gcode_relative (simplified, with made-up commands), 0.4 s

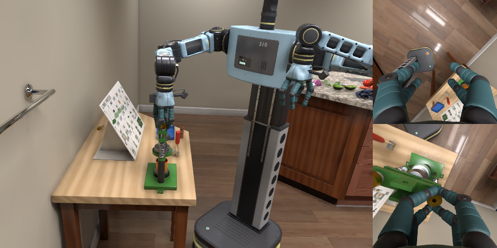R 561 -85 1030, 0 0 -100, 41 91 0, 0, tips 21 0 126, 19 7 132, -19 0 127, -19 -7 132. L 304 279 1165, -1 0 -100, 98 -18 -1, 54, tips 18 35 131, 19 -35 131, -19 -36 131, -19 35 131. Base. Camera 1246 633 1455, -69 -61 -39, -68 73 6

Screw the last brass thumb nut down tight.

T1 G91 G1 X1.4 Y-0.6 Z-1.3 A0.3 B0.3 C-0.5 S0.0
